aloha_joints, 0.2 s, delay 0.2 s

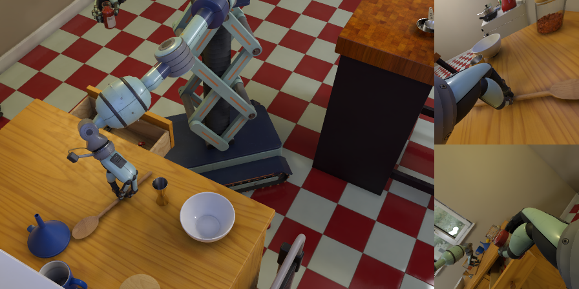R joints 7 39 -33 130 -130 16 -104, 425 -13 1011, 0 100 0, 100 0 5, 36, tips 15 21 124, 21 72 125, 4 72 126, -12 72 122. L joints 91 56 -119 39 -102 87 -49, 493 737 911, 11 13 -98, 78 -62 0, 1, tips 15 -34 124, 23 -46 124, 6 -54 126, -10 -41 61. Torso joints 408. Camera 441 1560 2081, -17 -62 -77, -96 27 0
[1.594, 0.982, -2.083, 0.685, -1.789, 1.512, -0.856, 0.01, 0.015, -0.034, 0.124, 0.023, -0.046, 0.124, 0.006, -0.054, 0.126, -0.010, -0.041, 0.061, 0.114, 0.677, -0.583, 2.263, -2.277, 0.280, -1.823, 0.38, 0.015, 0.021, 0.124, 0.021, 0.072, 0.125, 0.004, 0.072, 0.126, -0.012, 0.072, 0.122, 0.408]

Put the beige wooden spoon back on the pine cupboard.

[1.639, 1.009, -2.091, 0.755, -1.808, 1.548, -0.825, 0.05, 0.015, -0.032, 0.124, 0.023, -0.048, 0.125, 0.006, -0.056, 0.126, -0.010, -0.041, 0.061, 0.113, 0.678, -0.582, 2.266, -2.277, 0.279, -1.823, 0.22, 0.015, 0.044, 0.118, 0.021, 0.062, 0.123, 0.004, 0.064, 0.123, -0.012, 0.067, 0.121, 0.408]
